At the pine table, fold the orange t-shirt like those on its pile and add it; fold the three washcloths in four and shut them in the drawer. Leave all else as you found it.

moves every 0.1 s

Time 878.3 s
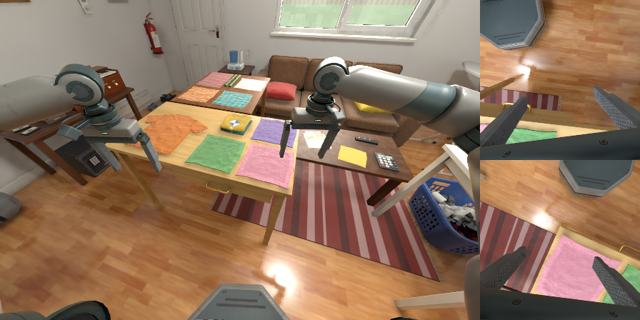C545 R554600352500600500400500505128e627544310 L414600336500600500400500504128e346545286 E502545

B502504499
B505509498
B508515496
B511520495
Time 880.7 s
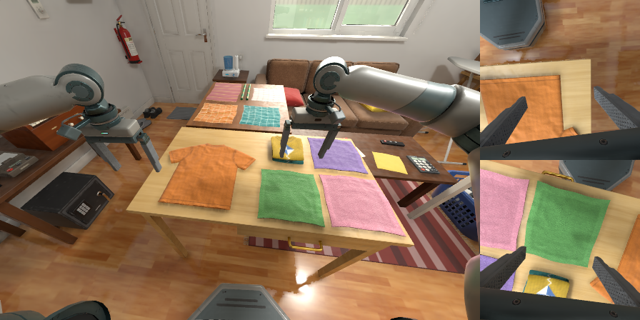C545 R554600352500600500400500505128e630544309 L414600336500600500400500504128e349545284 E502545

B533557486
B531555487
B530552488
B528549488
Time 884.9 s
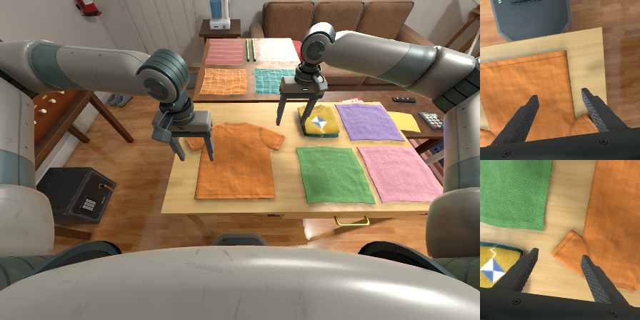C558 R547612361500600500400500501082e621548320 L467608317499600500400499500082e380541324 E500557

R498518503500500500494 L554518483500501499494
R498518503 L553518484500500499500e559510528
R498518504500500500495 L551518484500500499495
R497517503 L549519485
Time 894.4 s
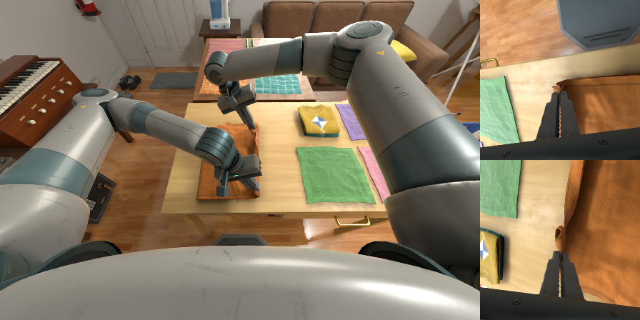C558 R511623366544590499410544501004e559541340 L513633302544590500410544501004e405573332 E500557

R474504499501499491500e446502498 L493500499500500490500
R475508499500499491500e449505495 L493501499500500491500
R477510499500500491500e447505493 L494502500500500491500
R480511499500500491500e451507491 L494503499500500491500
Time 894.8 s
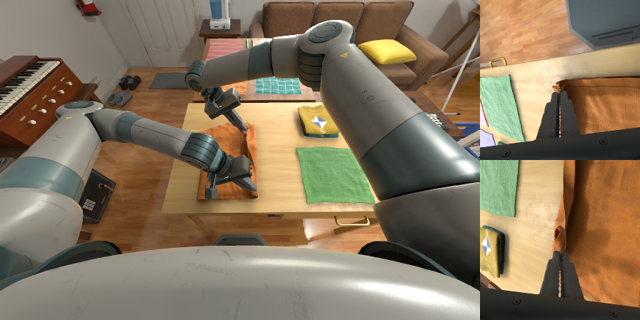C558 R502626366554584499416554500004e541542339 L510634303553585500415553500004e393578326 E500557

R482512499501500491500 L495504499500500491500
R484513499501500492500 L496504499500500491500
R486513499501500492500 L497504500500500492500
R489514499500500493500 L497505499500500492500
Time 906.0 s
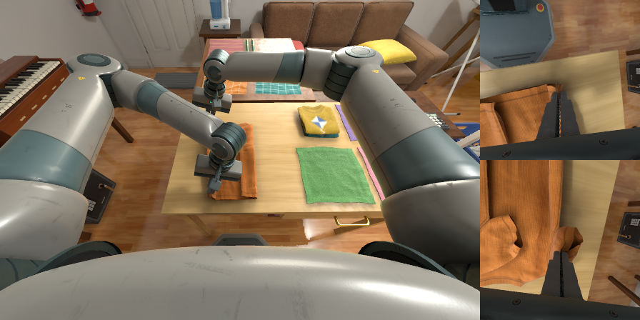C558 R464624365472596501404472501002e566552340 L472636301471595493404471502004e417555338 E500557

R531491498499500510500 L508494500500501510500
R532494499500500510500 L508496500500501510500
R532496499500500510500e548511489 L508496499501501510500
R531500499500500510500 L507498499501500510500e533495503
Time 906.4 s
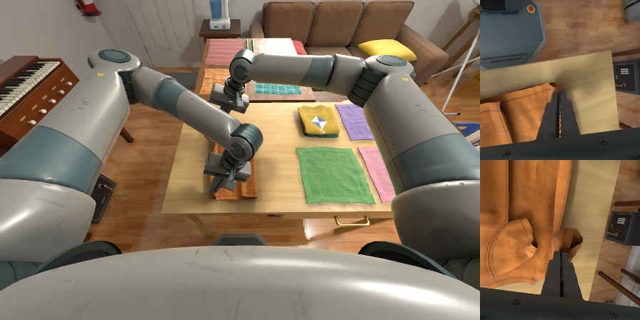C558 R476622365459591501409459501002e584556337 L475634302459591493409459502004e428553340 E500557

R529502499500500510500 L507498499501500510500e533489503
R528505499500500510500 L506499499501500509500e533489501
R526508498500500509500 L506501499500501509500e533491500
R524509499500500509500 L506502500500501509500e531496499
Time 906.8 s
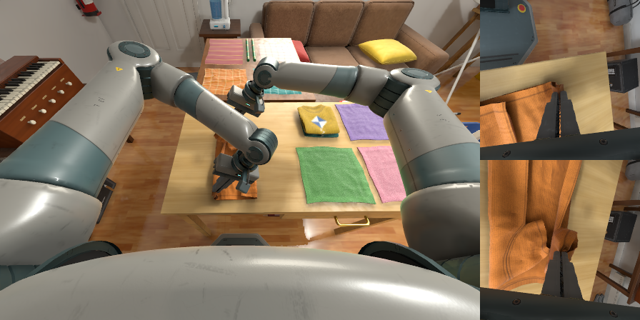C558 R486623365449586501414449501002e598561332 L477634302449586494414449502004e440550341 E500557

R522512498500500509500 L505503500500500509500e527499499
R520513499500500509500 L504503500501500509500e527500498
R517515498500500509500 L503503499501500508500e527498499
R514515499500500508500 L503504499501501508500e527493498
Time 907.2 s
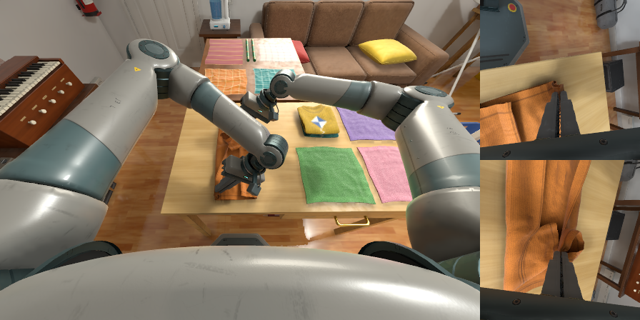C558 R493628365440580501420440501002e608568325 L479636302440580495420440502004e449549340 E500557

R512516499500500508500 L502505499501501507500e526495497
R510515500500500507500 L502504500500500507500e522498497
R508515499500500507500 L501504500500500507500
R506515499500500506500 L501504499500500506500
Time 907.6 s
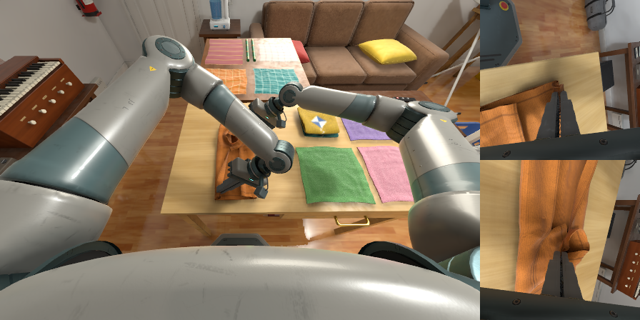C558 R497633365433574501426433501002e614575321 L479637302433574495426433502004e458548339 E500557

R504513499500500506500 L500504499501500505500
R502508499
R501504499 L499501499500500502500
hold
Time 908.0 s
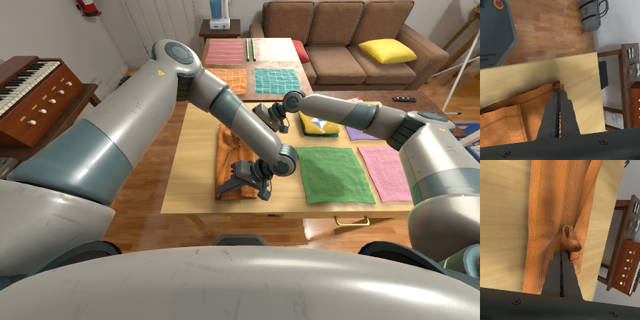C558 R498637365429571501429429501002e616579318 L480638302430571496429430502004e461549338 E500557

hold
hold
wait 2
R497499498 L498500499
L497500499
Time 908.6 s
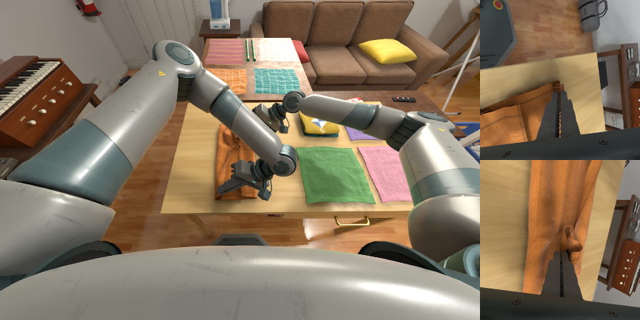C558 R498637365429571501429429501002e616579318 L480638302429571495429429502004e461550338 E500557

hold
R498499499
hold
hold
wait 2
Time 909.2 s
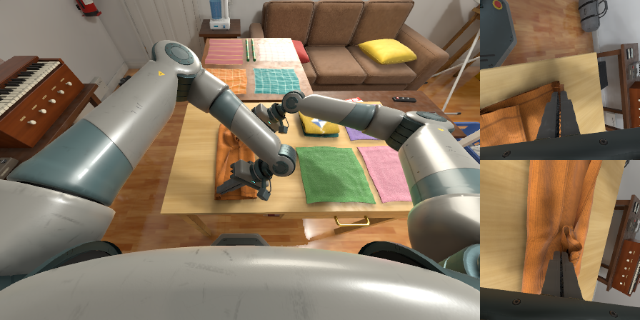C558 R498637365429571501429429501002e615579318 L479638302429571495429429502004e461550338 E500557

R499498499500500497514 L499499499500500497510
R498497499500500494526 L498498499500500493518
R497496500500500491500 L497498500500500489500
R497496499500500489500 L497498500501500487500
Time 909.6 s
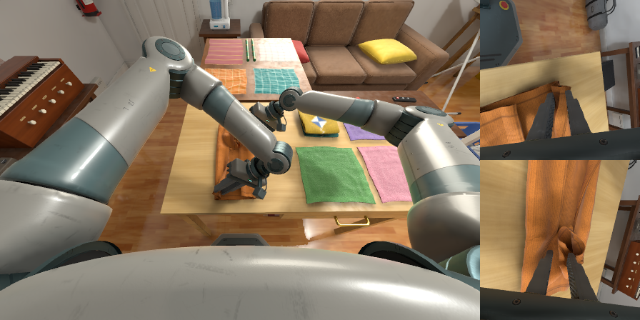C558 R497636365434575500425434501028e614577320 L479638302435576495424436503022e456548339 E500557

R497496499501500489500 L497498499500500487500
R499497499500500490500 L498498499500500489500
R502498499500500491500 L501499499500499490500
R505499499500500492500 L504499499500499491500
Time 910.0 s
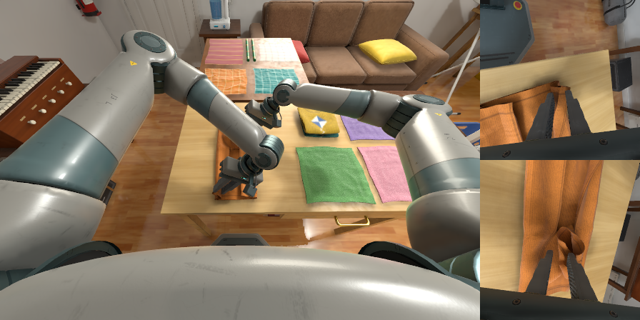C558 R498636365443582500418443501028e610571324 L479638302446584495416446502022e448546340 E500557

R509500499500500491500 L507500499500499490500
R511500499500500490500 L508500499501500490500
R513500500500500489500 L510500499501500488500
R514500499500500488500e491483508 L511500499501500487500
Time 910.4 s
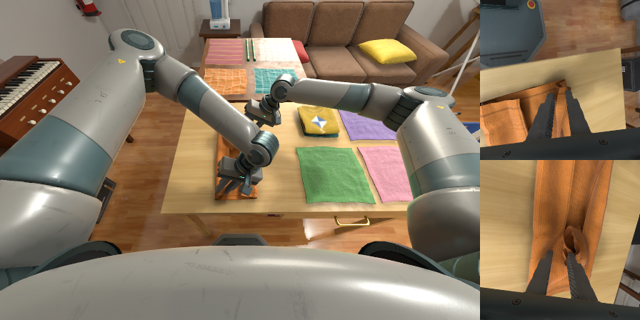C558 R502636365453588500412453501028e608567326 L482638302457590496409457502022e442545341 E500557

R515500499500500488500e491481508 L511500499500500486500
R515499499500500487500e490482508 L512500499500500486500
R516500499500500487500 L512500499500500485500
R516500499500500487500 L512501499501500486500
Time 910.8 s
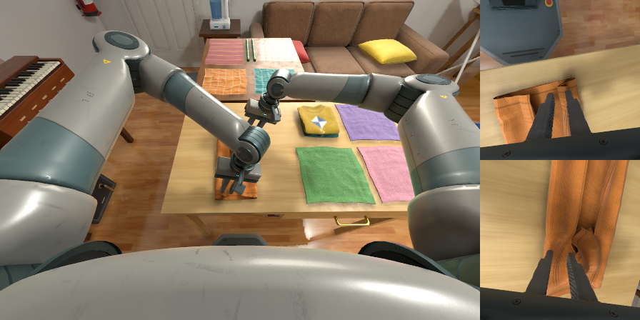C558 R507636365467594500406467501028e605561328 L486638302473596496404473502022e434546341 E500557

R515500499500500488500 L511501499501500487500
R513500499500500489500 L510500499500499488500
R512500499500500490500 L509500499500499489500
R510499499500500491500 L507499499500500490503
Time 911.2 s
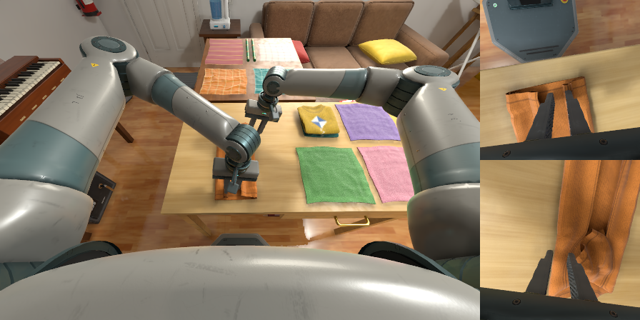C558 R512637365479598500402479501028e603557330 L490639302487599496401487501022e427548340 E500557

R509493499500500491500 L506492500500500492500
R510486499500500491500 L505484502500500494503
R511479500500500490500 L505477504500500495500
R512476499500500489503 L505473504500500495500
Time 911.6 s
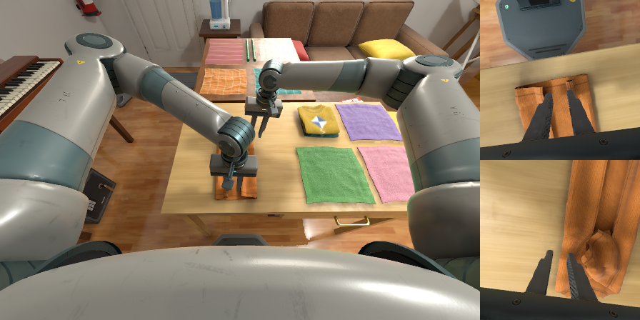C558 R515632365490599500401490501028e600553332 L492633303495600496400495501028e422546340 E500557

R511476499500500490500 L505473504500500495500
R510479499500500491500 L504476504500500495500
R507486499500500494500 L503484502
L502492500500500498503
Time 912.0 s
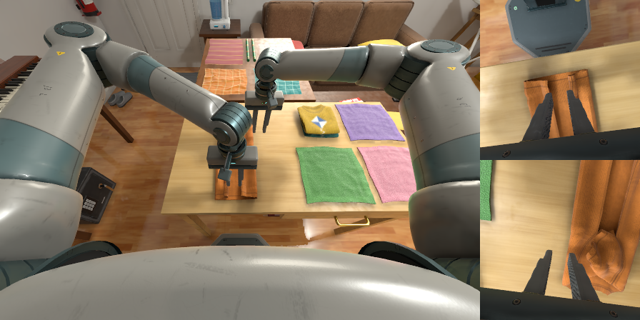C558 R519626365499600500400499501031e597546333 L493626304500600496400500501028e418541339 E500557

R501497499
hold
hold
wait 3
R501499497501496500500 L499501499501507500500
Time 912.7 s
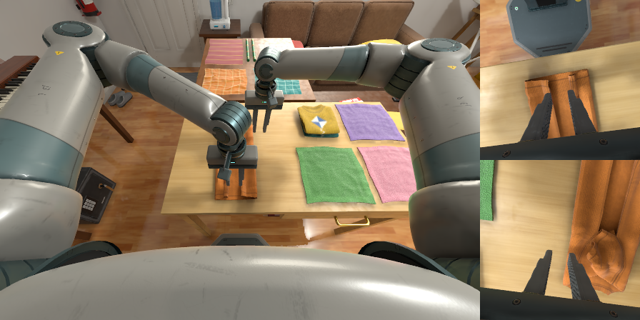C558 R519626365500600500400500501031e597546333 L494626304500600496400500501031e417541339 E500557

R502499496502493500503e502496499 L499503499501514500500
R504498494503490500500e506496498 L499504499501520500500e503499500
R504498494504489500500 L500504499500521500500
R505497493504488501500 L500504499500522500500
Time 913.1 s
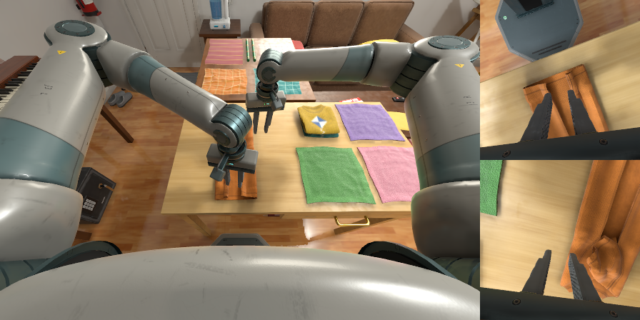C558 R520626363499600504401500489034e599545332 L493627304499600497403500523031e418541339 E500557

R505498492504487501500 L500504499500522500500
R506497492505485501500 L500504499501522499500
R506497492505484500503 L500504498501522499500
R506497491505483500500 L499505498501522499500
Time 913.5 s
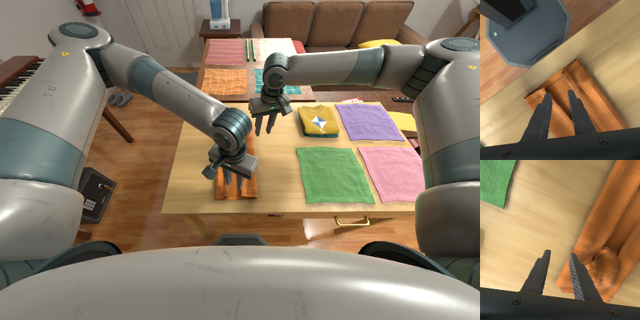C558 R522625361498600508403500474036e603544330 L493629304499600498411501545031e419541339 E500557

R506497490505483501500 L499505498500522500500
R507497490505482501500 L499505498500522500500
R507497490506482501500 L500504498501521500500
R507497490506481501500 L500505497501521500500
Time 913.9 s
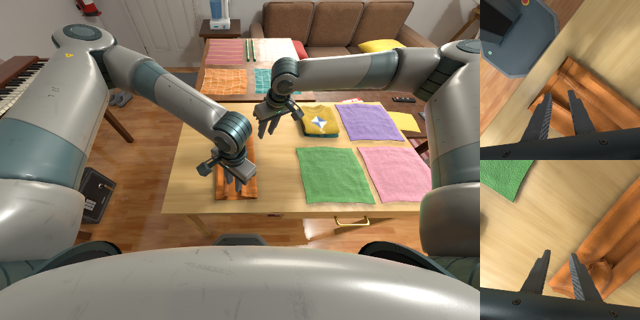C558 R524624358494599515412502452037e609544328 L493631304499600498428501569031e420542339 E500557

R507497489506481501503e517497490 L500505497501521500497
R508497489506480501500 L499505497500522500497
R507497489506480501500 L499505498500522499500
R508497489506480500500 L499504498500522499500
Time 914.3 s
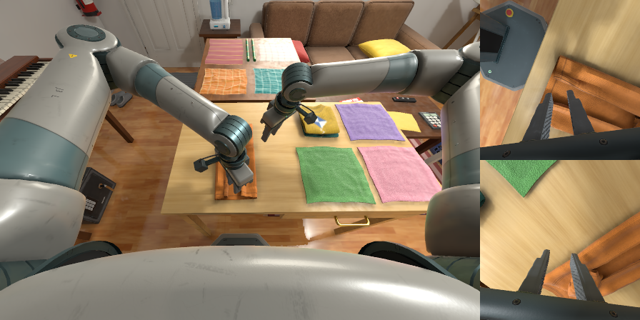C558 R527623355489597520424505435040e615543324 L493633303499600499445500584028e421542339 E500557

R507497489506480500503 L499505497501522499500
R507497489506480501500 L499505497501522500500e503497501
R507497489506480501500 L499505496500521500500
R507497489506481501500 L499505497500521500500
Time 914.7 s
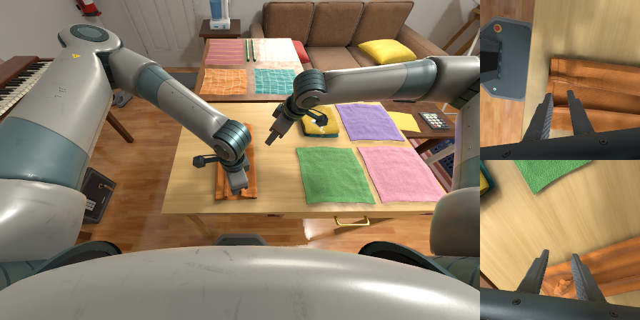C558 R530623351483596524444510418043e622544319 L493635303499600499472500596028e422542340 E500557

R507497489506481501500 L499505497500521499500
R506497490505482501500 L499505496501522499500
R506497490505482501504 L499506496501521499500
R506497491505483500500 L499507497501515500500
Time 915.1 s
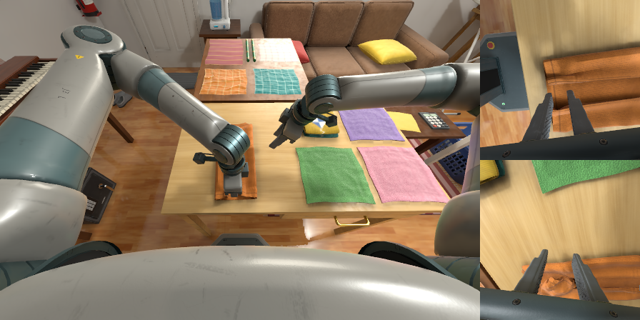C558 R532622348476594526463515408047e629544314 L493637302500600500497500600028e422543340 E500557

R506497491505483500500 L499509498
R506498491505484500500 L499511499
R505498491504485501500 L499513499
R504498492504486501500 L499513499
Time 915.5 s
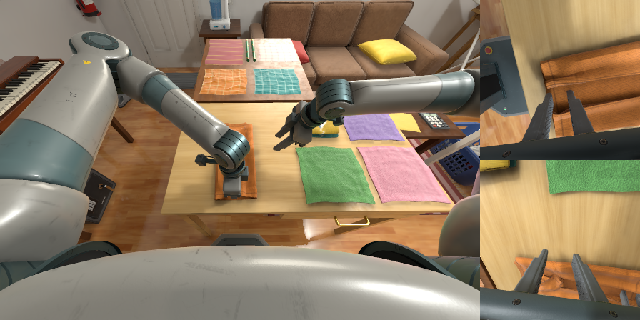C558 R534622345471592526481521404047e634545309 L493641301500600500501500600028e423546340 E500557

R504498493504488501503 L499511498
R504498493504489500500 L499507499
R503498494503490500500e509496491 L499503499
Re505497494 L499502500
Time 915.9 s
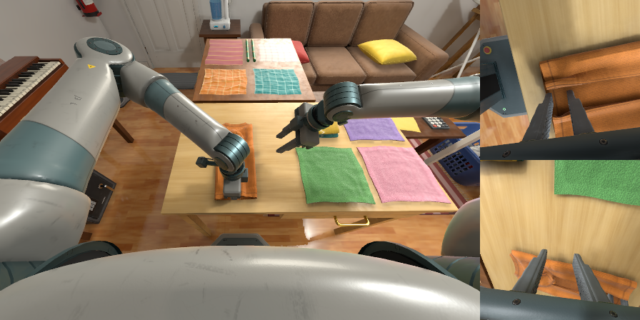C558 R536621343467591526492525403050e638545305 L493643301500600500501500600028e423548340 E500557

R500498498 L499502501500500500493
R499499499500499500500 L499502502
L499502504500500500494
L499502506
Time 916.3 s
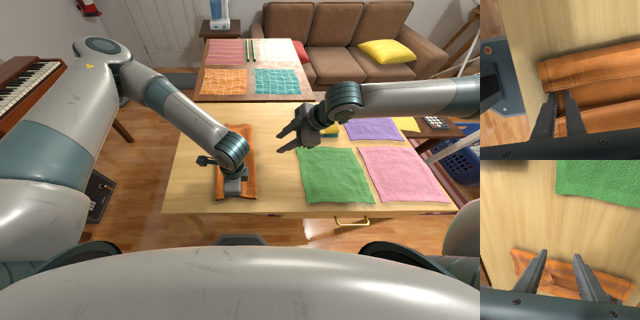C557 R536621343466591525495525403050e638544304 L493643302500600500501500600015e423548340 E500557

L499502507500500500492
L499502506501500500492
L499502504
hold
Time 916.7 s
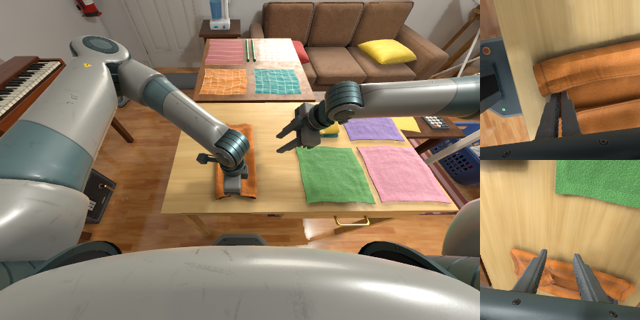C557 R536621343466591525495525403050e639544304 L493643304500600500501500600006e422547340 E500557

hold
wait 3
L499497502499499500500
L499491503
L499485504498500499500
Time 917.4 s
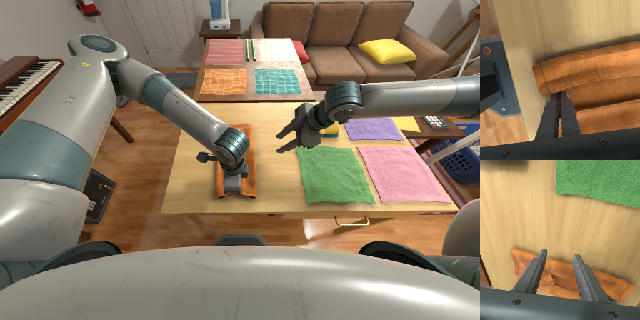C558 R536621343466591525495525403050e638544304 L493642305499600499501501600006e421546340 E500557

L500481505498500499500
L500479506497500500500
L500479508497500500500
R500499499 L500479510497500500500
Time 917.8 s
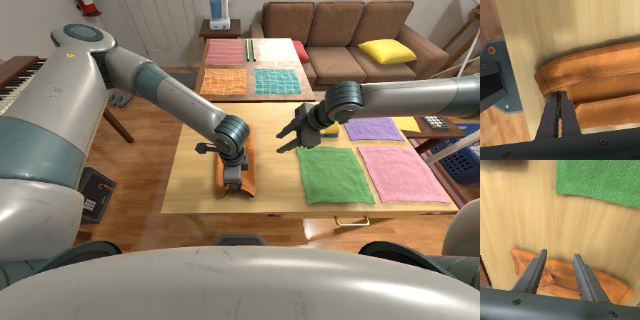C558 R536621343466591525495525403050e639544304 L493636307500600496501504600006e418541339 E500557

L499478511497500500500
L499477513497500500500e491482496
L499476515497500500500
L499476517497500500500
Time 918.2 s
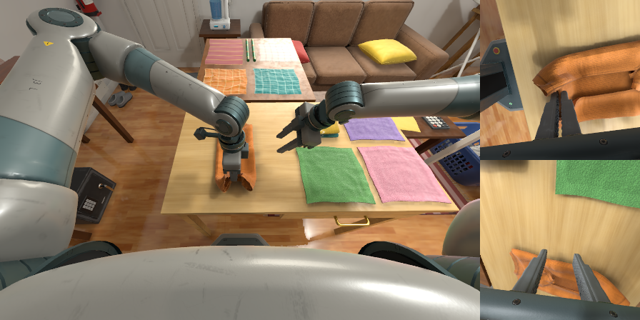C558 R536621343466591525495525403050e639544304 L493628312500600492501508600006e415535338 E500557

L499477518497500500500
L499477521496500500500
L499478522496500500500
L499478525496500500500
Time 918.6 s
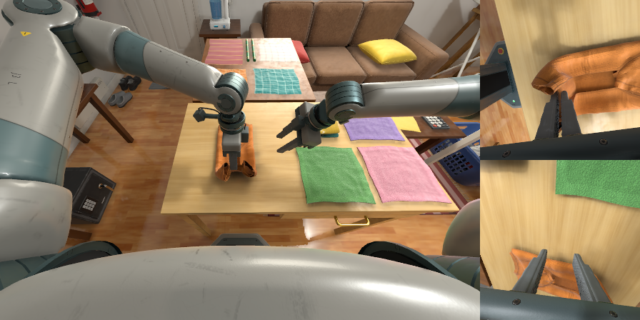C558 R536621343466591525495525403050e639544304 L493620319500599488501512599006e412531336 E500557

L500479526497500500500
L499481528497500500500
L499483530496500500500
L499485531496500500500e500498500
